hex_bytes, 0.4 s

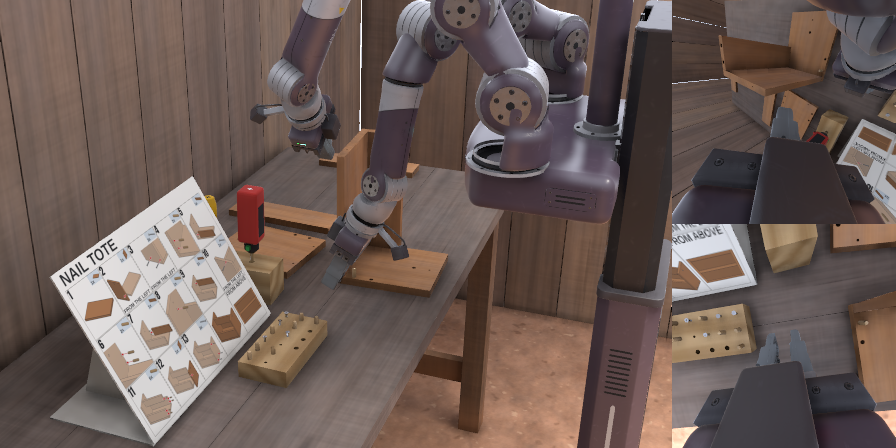R -5 818 1526, -40 90 15, 35 0 94, 20. L -20 589 1581, 22 76 61, -29 65 -70, 0. Base. Camera 1663, 0 42 91, 100 0 0

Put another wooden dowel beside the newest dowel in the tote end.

7D749B85F7E67F8832C15800800800800800800FFF800800800
